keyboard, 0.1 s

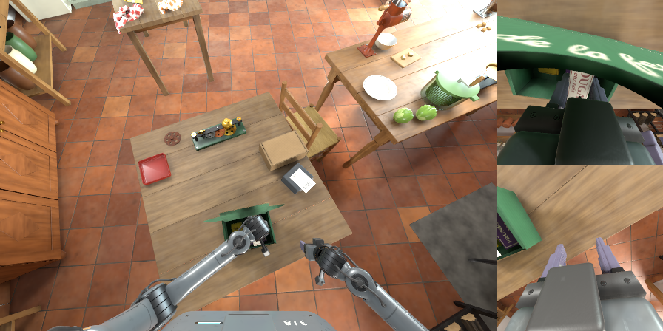R 263 849 -33, 0 98 21, 100 0 1, 60. L 30 877 27, 0 100 0, 98 0 20, 41. Base. Head 0 69. Camera 986, 0 93 36, 100 0 0

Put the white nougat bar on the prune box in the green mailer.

L> f18 x3
